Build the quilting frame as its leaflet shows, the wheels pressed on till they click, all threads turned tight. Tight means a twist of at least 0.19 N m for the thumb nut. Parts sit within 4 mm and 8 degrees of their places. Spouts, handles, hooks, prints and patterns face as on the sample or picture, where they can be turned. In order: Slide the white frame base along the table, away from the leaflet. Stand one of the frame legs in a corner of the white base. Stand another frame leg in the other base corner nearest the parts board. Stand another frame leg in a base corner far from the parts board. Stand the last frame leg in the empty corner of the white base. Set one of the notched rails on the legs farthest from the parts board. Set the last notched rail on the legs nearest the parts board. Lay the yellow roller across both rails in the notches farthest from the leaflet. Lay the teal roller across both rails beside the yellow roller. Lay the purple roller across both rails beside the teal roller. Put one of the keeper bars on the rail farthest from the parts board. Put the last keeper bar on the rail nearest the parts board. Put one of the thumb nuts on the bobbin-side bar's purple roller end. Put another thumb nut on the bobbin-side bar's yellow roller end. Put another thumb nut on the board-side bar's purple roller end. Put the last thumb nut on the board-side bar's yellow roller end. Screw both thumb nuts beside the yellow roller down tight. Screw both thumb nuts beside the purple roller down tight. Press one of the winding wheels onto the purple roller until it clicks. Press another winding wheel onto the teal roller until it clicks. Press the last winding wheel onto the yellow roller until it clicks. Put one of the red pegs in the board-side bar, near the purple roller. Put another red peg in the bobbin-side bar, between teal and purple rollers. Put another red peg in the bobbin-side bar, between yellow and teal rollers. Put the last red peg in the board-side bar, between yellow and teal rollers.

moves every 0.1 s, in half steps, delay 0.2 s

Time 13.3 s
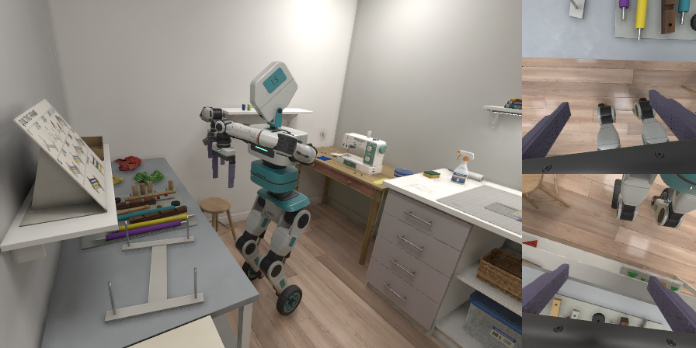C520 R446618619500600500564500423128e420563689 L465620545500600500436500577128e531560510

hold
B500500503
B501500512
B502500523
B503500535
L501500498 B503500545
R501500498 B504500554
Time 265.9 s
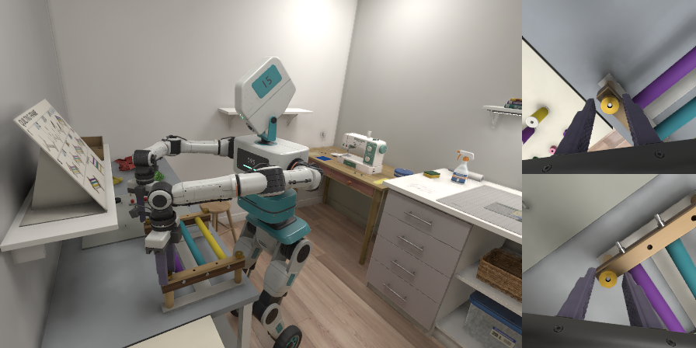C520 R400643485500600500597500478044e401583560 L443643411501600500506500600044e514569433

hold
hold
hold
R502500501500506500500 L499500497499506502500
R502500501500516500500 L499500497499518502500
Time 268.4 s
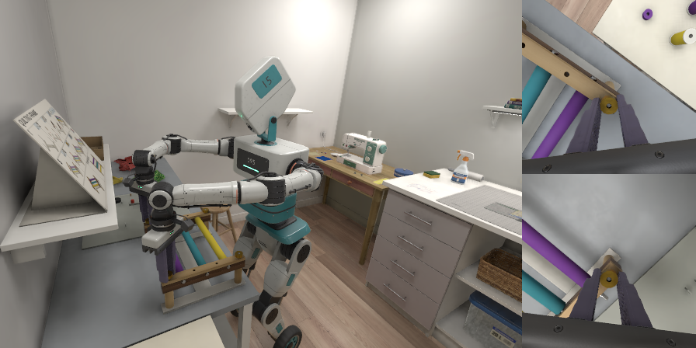C520 R400643485500600500415500552027e401582560 L443643411500600500463500407026e515575430

R501500498500606500500 L499500497500608500500
R501500498500606500500 L499500497501608498500
R501500498500606500500 L499500497501608498500
R501500498500606500500 L499500497500608500500
R501500498500606500500 L499500497500608500500
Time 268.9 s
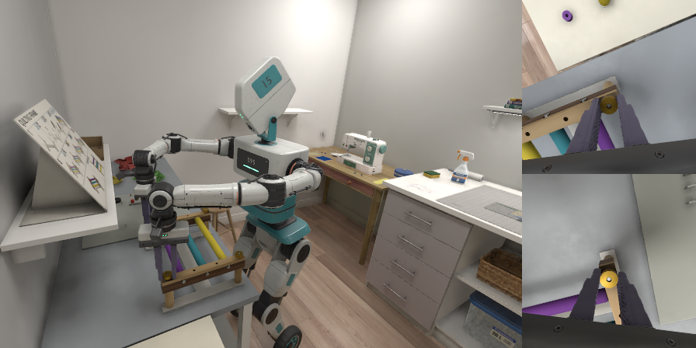C520 R400643485500600500498500600027e402580560 L443643411500600500402500482026e516577430

R501500498500606500500 L499500497498608499500e496496502
R500500500500606500500 L499500497498608499500
R502500501500608500500e501490503 L499500497500606500500
R502500501500584500500 L499500497498582499500
R503500499500540500500 L499500497498542499500
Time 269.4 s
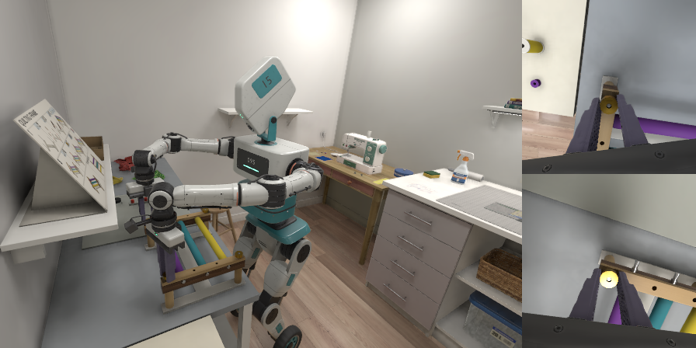C520 R400643485500600500584500555027e402580560 L443643411500600500433500574026e516577430

hold
hold
R500500500500500500500 L500500500500500500500
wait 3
R500500500500500500517 L500500500500500500518
hold
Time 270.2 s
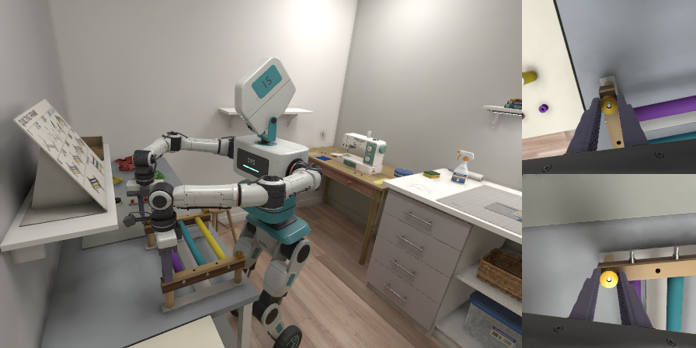C520 R400643485500600500596500529027e402579560 L443643411500600500456500590026e516577430

hold
hold
hold
hold
R500500500500498500500
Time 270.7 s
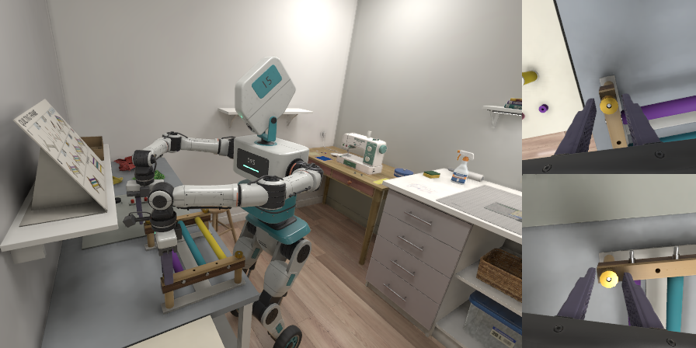C520 R400643485500600500596500529044e402579560 L443643411500600500456500590044e516577430

R500500500500488500500 L500500500500490500500
R502500501500476500500 L501500498498476499500
R502500501500446500500 L499500497498448499500
R500500500500414500500 L498500499500416500500
R500500500500398500500 L500500500500398500500
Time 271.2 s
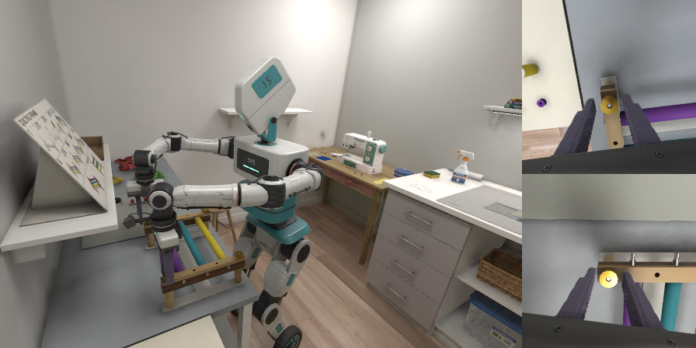C520 R400643485500600500591500542044e402579560 L443643411501600499444501583044e515577430

R500500500500394500500 L500500500499394502500
R500500500500394500500 L500500500499394502500
R500500500500394500500 L501500498500394500500
R500500500499394502500 L500500500500394500500
R500500500499394502500 L500500500500394500500
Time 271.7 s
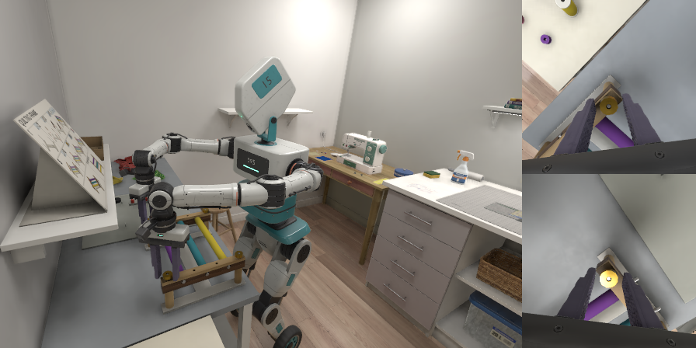C520 R400643485500600500516500599044e402580560 L443643411500600499400500501044e515577430

R500500500500394500500 L502500501499394502500
R500500500500394500500 L500500500499392502500e503490499
R500500500500394500500 L500500500500392500500
R500500500500394500500 L499500502500394500500
R500500500500394500500 L500500500500394500500
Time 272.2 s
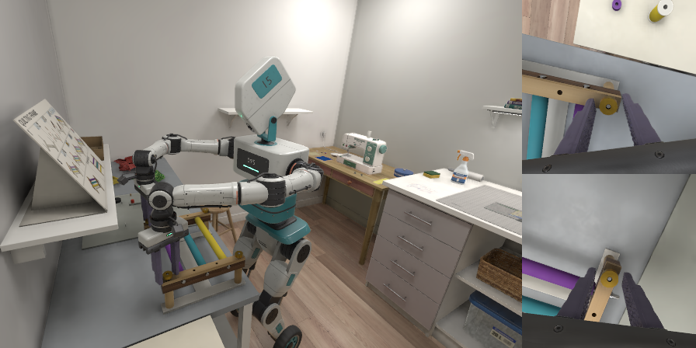C520 R400643485500600500425500566044e401581560 L443643411500600499447500415044e515576430

R500500500500394500500 L501500498499394502500
R500500500500394500500 L500500500499394502500
R498500499500394500500 L500500500500394500500
R500500500500394500500 L500500500500394500500
R500502500500394500500e500496500 L500500500500394500500e502488504
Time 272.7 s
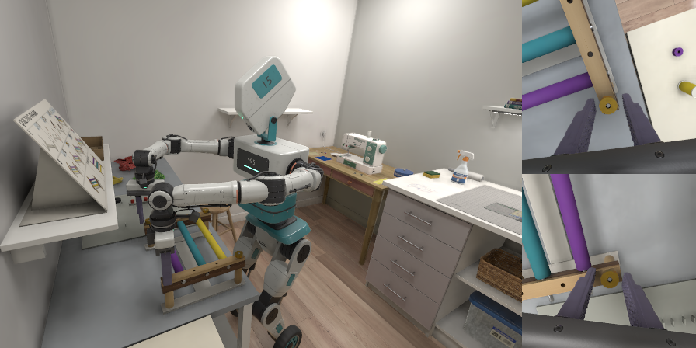C520 R400643485500600500404500472044e401582560 L443643411500600500543500410044e515575430

R500500500500394500500 L500500500500394500500
R500498500499394502500 L500498500500394500500
R500500500500394500500 L500500500499394502500
R500500500500394500500 L500500500497394501500
R501500498500394500500 L500500500500394500500
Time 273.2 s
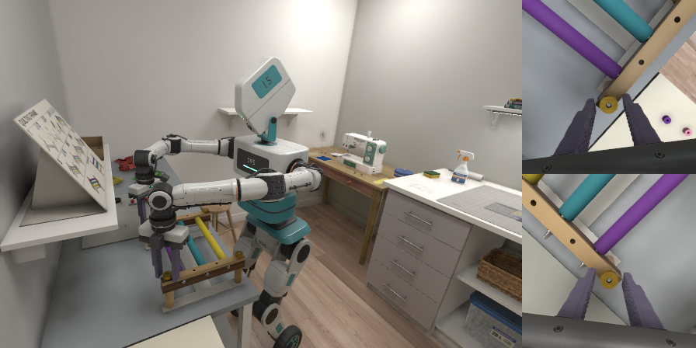C520 R400643485500600500472500404044e401582560 L443643411500600500599500488044e515573431

R500502500500394500500 L499500502500394500500
R500502500500394500500 L500500500500394500500
R499500502499394502500 L500500500500394500500
R499498502501394503500 L500500500500394500500
R500500500502396501500 L499500502500398500500
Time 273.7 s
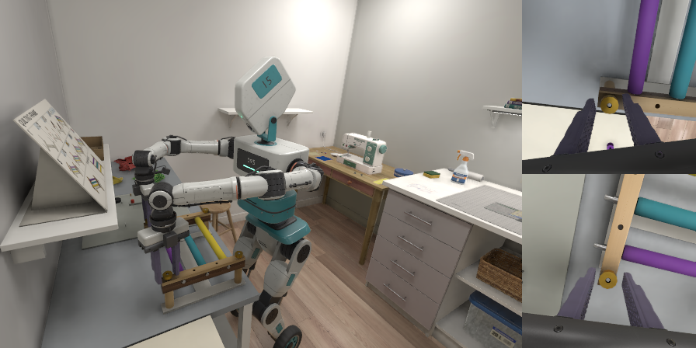C520 R400644485500600499567499425044e401583560 L443643411500600500563500578044e515571432

R501500498500430500500 L500500500500430500500
R500500500500472500500 L501500498500472500500
hold
hold
R501500498500502500474 L500500500500500500474
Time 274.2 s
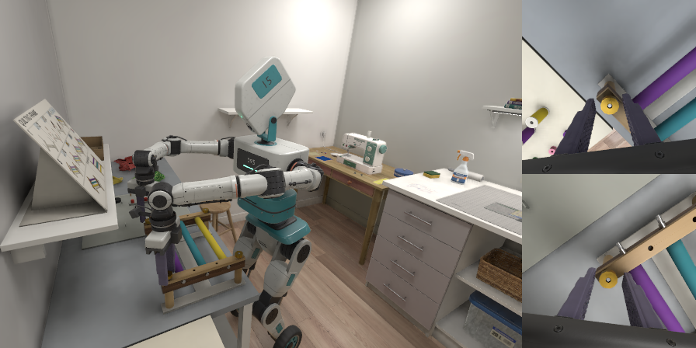C520 R400644485500600500598500479044e401584560 L443643411500600500506500600044e514570432

hold
hold
hold
R500500500
hold
L501500498500502500500
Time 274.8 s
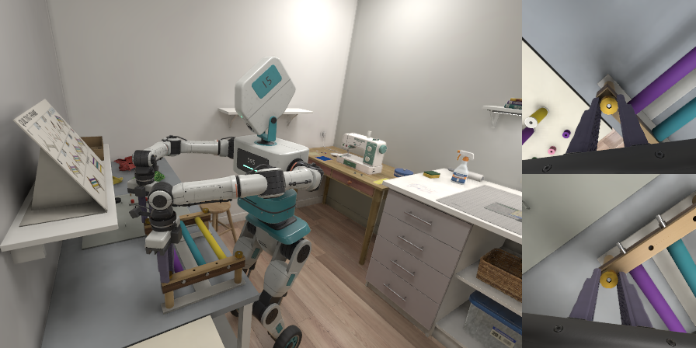C520 R400644485500600500597500478027e401584560 L443643411500600500506500600026e515570432

R503500499500508500500 L501500498500510500490
R503500499500522500500 L501500498500522500500
R503500499498554499500 L501500498500552500500
R501500498498586499500e499492504 L501500498500586500500
R501500498498602499500 L501500498500604500500
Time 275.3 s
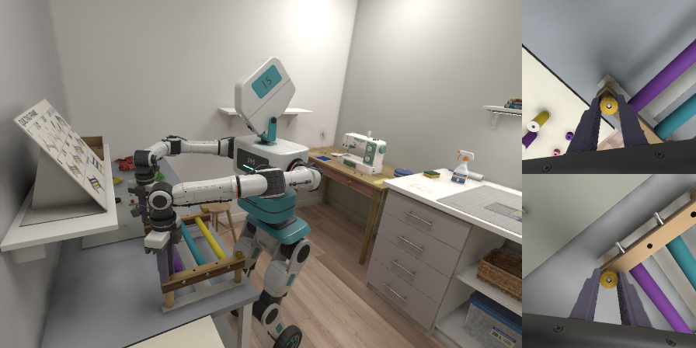C520 R400644485500600500595500470027e401583560 L443643411500600500514500599026e515570432

R501500498498606499500 L501500498500606500500
R501500498498606499500 L499500497500606500500
R501500498498606499500 L499500497500606500500
R501500498498606499500 L499500497500606500500e500502500
R503500499498606499500 L499500497500606500500
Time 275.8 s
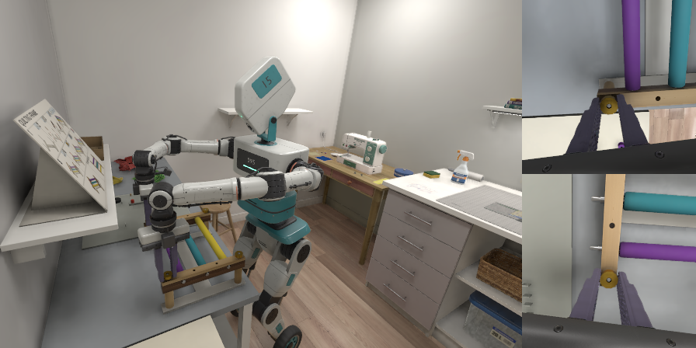C520 R400644485500600500534500406027e401582560 L443643411500600500587500549026e515572431

R503500499498608499500 L499500497501608498500
R503500499498606499500 L499500497501608498500
R503500499498606499500 L499500497500606500500
R503500499498606499500 L499500497498606499500
R503500499500606500500 L499500497498606499500
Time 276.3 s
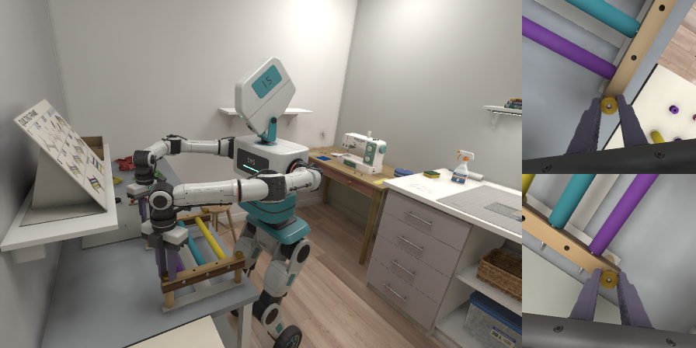C520 R400644485500600500439500421027e402582560 L443643411500600500588500452026e515574431

R502500501500606500500e500492500 L499500497498606499500
R502500501500606500500 L499500497500606500500
R502500501500606500500 L499500497500606500500
R502500501500606500500 L499500497498608499500
R503500499500606500500 L499500497498608499500
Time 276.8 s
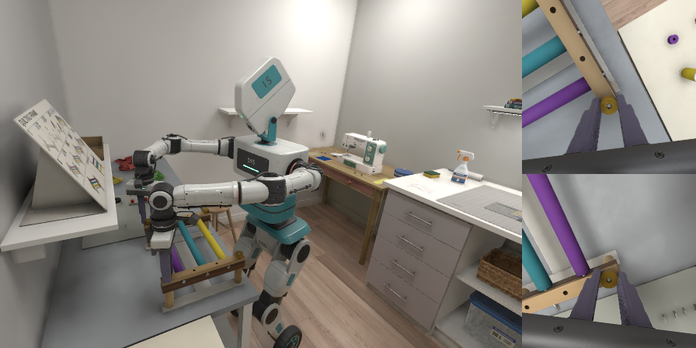C520 R400644485500600500401500510027e402581560 L443643411500600500506500400026e516575430

R503500499500606500500 L499500497500606500500
R503500499500606500500 L498500499500606500500
R503500499500606500500 L498500499500606500500e496498502
R503500499500606500500 L498500499500606500500
R503500499500606500500 L498500499500606500500
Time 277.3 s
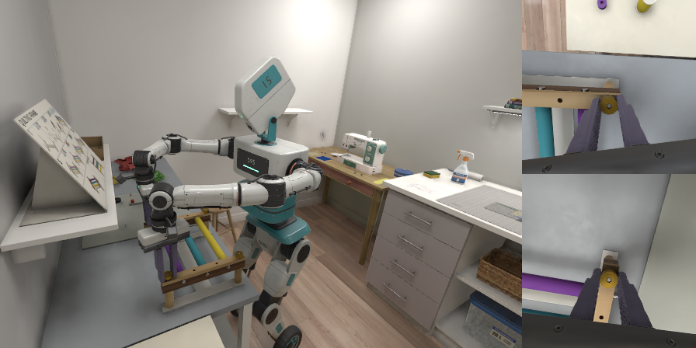C520 R400644485500600500455500590027e401581560 L443643411500600500419500442026e516577430

R503500499500606500500 L498500499500608500500
R503500499500606500500e501492503 L501500498500608500500
R503500499500606500500 L501500498500606500500
R503500499500606500500 L501500498500606500500
R503500499500604500500 L501500498500604500500
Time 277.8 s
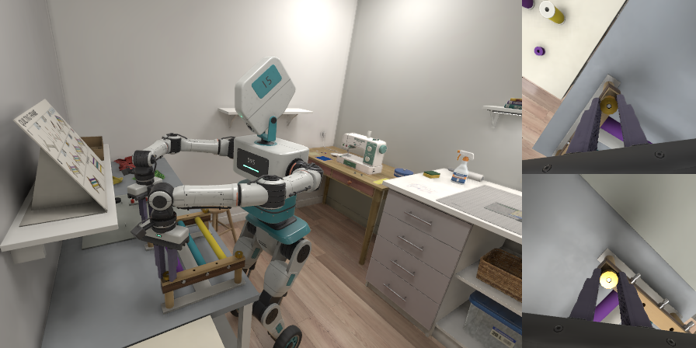C520 R400644485500600500552500585027e402580560 L443644411500600500408500538026e516577430

R503500499500570500500 L501500498500570500500
R503500499500528500500 L501500498500528500500
hold
hold
R503500499500498500517 L501500498500498500518
